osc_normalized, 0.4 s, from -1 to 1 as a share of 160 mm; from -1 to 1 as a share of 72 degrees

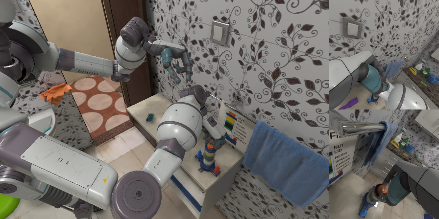R 779 -217 940, 1 1 -100, 44 -90 -1, 14, tips 20 33 153, 24 81 155, 9 55 79. L 660 -125 1260, 8 -76 -64, -99 -11 0, 9, tips 22 -37 154, 24 -79 155, 9 -55 92. Base. Camera 454 -675 1616, 18 73 -66, 96 -26 -3

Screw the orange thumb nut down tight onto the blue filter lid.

[-0.002, -0.002, 0.002, -0.001, 0.000, -0.012, 1.00, 0.002, -0.022, 0.008, -0.003, 0.020, 0.012, 0.000, 0.000, 0.000, 0.000, 0.000, 0.000, 0.000, 0.000, 0.000, 0.84, 0.000, 0.000, 0.000, 0.000, 0.000, 0.000, 0.000, 0.000, 0.000, 0.000, 0.000, 0.000]
